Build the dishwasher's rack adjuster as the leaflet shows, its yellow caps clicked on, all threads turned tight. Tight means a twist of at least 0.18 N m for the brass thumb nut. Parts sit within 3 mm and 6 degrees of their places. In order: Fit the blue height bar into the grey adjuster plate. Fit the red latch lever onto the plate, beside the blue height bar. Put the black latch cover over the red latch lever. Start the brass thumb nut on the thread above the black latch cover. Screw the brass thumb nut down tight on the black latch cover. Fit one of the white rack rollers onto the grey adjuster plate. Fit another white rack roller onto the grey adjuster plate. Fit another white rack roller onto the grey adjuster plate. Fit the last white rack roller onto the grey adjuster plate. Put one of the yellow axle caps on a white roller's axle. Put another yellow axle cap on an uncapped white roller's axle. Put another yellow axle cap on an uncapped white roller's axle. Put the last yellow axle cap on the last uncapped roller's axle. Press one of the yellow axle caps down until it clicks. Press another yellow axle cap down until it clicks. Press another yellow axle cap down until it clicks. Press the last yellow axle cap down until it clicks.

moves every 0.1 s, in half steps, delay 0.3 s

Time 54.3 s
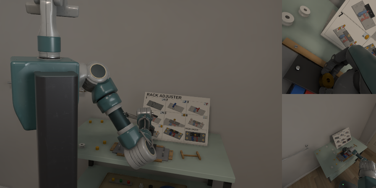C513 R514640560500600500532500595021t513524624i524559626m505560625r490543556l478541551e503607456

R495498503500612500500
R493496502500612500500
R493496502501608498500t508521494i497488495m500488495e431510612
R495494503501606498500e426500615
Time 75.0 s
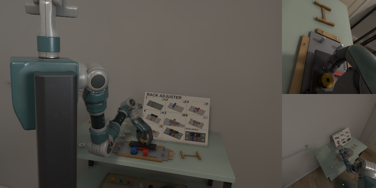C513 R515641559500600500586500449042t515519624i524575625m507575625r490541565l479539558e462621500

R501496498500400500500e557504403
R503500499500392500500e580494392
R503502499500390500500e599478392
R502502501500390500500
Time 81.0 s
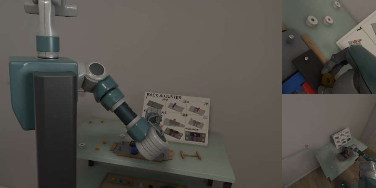C513 R514641561499600499501501600020t517524624i524559625m506560624r490542557l478541551e513599456

R504498499499614496500
R503496497501612496500
R502494494499612496500i498494498
R500494494499614497500
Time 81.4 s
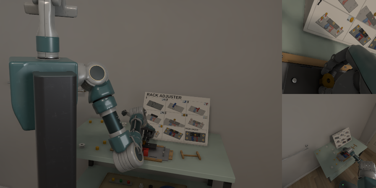C513 R515641560499600500573501568020t514524624i524558625m506561625r490543556l478541551e491615464

R498494493499616497500
R496492492499614497500
R494492494499578497500
R495492496499534497500
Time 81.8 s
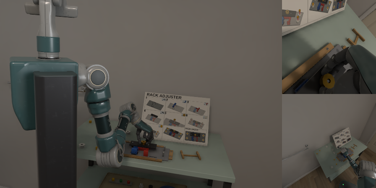C513 R515642559499600501600501494020t512525624i524558625m506562625r490543556l478541551e471622485

R497494495t504518495i498492497m500489495
hold
hold
hold
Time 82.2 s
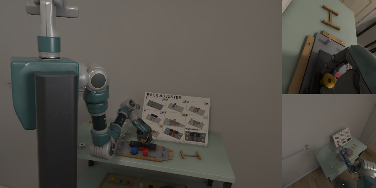C513 R515641559500600500591500460020t511526624i524559625m506563625r490543556l478541551e465622495

hold
R497496495502528501500t504521493i498490496m499488494e473492535
R496496492502552501500t504525492i498488496m499486494e437484568
R494496494500542500500t504526491m499486493
hold
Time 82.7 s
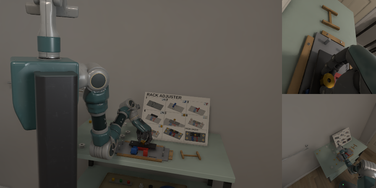C513 R515641559500600500591500460020t512526624i524559625m507563625r490543556l478541551e465622495

Ri497487495
R496496494500500500500
R495496496500506500500e489496513
R495496496500528500500e463480549
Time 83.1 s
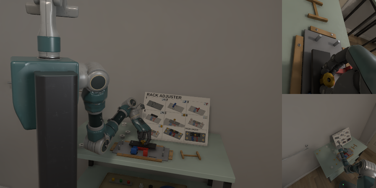C513 R515641558500600500578500438020t513526624i525559626m507563625r490543556l478541551e457620504

R495496496499550502500e445466577
R493496496499540502500
Rt505525492i497488495m498485493
R495496496500502500500
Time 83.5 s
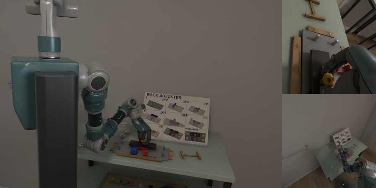C513 R515641558501600500573500431020t513526624i525559625m507563625r490543556l478541551e454618508

hold
R495498496500504500500e494492513
R495496496500530500500e477472545
R493496496502552501500t506525492m500484492e469454574
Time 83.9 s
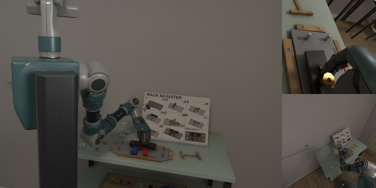C513 R514641558500600500559500419019t513527624i525559625m506563625r490543556l478541551e449615515

R492496497499540502500e480462559
R492496497499516502500
hold
Rt508524492i496488495m498483492
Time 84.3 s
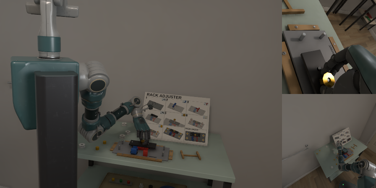C513 R514641558501600500543500410019t512527624i525559625m506563625r490543556l478541551e445610522

R494496498500506500500
R494496498500530500500e495470540
R492496497502552501500e493448567
R492496497501542503500e497456554
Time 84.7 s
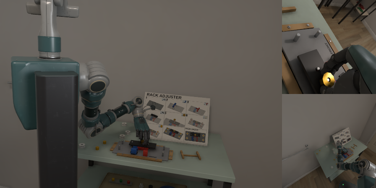C513 R514641558500600500537500407020t513527624i525559625m507564625r490543556l478541551e444608525

Rt510525492m498482491
hold
hold
R492496497500530500500e506468534
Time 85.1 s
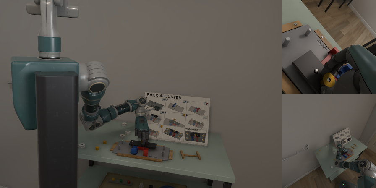C513 R514641558500600500512500401020t511527623i525558625m508564625r490543556l478541551e443601534

R492496497500554500500t512525492e512444559
R492496499502546501500e513452549
hold
hold
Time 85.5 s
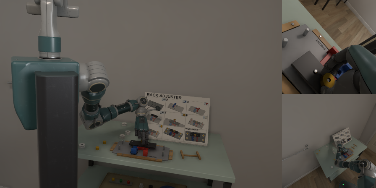C513 R514641558501600499499499400020t512526624i525559625m507563625r490543556l478541551e443596539

hold
Rt506513497i498493498m499492497
R496498499t499500500i500499500m500500501e503490509
Rt500499500i500501500m500501500e503488511
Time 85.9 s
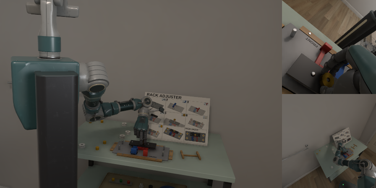C513 R513641558501600500486500401020t512526624i525559625m507563625r490543556l478541551e444594541

Rt500499500i499502500m500502500
Rt500499499i499501499m500503499
Rt500498500i500501500m500503500
Rt502493500i500511499m500508500r500499502l500499501
Ri499515499m500509500r500498506l501498505
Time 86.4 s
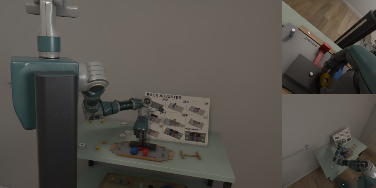C513 R513641558500600500485500401024t512524624i526563626m507564625r490543556l478541551e443593542

Rt502496500i498511499l500499504
Rt501500500i499504500m500504500l500499503
Ri499499501r500500502l500500502
Rr500500502
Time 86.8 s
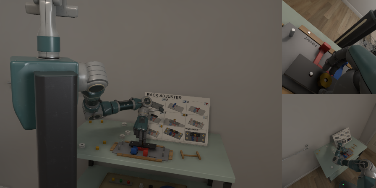C513 R513641558500600500485500401041t514518624i525574625m507573625r490541560l478540554e443592542

R499498497l501500502
R499496497r500500502e501490509
R500492500500488500500r500500502l501500502e489482513
R501486503500468500500e473478512
R502486501500440500500r500500501e456492494
